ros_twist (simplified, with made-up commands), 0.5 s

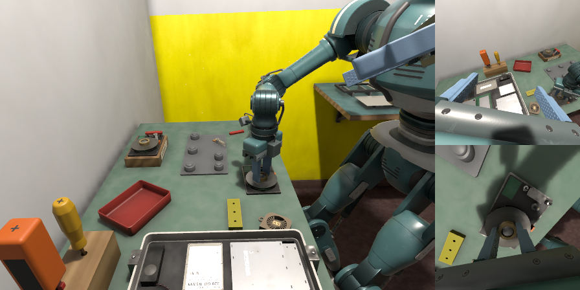R 423 -22 33, 0 1 -100, -85 -52 -1, 33. L 430 268 382, 81 -36 -46, -54 -78 -33, 110. Base. Camera 657 532 461, -17 -86 -49, -98 22 -3

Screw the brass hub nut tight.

right_twist: {linear: {x: -0.001, y: -0.001, z: 0.013}, angular: {x: 0.00, y: 0.00, z: -0.07}}
right_gripper: {position: 0.000}
left_twist: {linear: {x: 0.000, y: 0.000, z: 0.000}, angular: {x: 0.00, y: 0.00, z: 0.00}}
left_gripper: {position: 0.110}
cmd_vel: {linear: {x: 0.000, y: 0.000}, angular: {z: 0.000}}
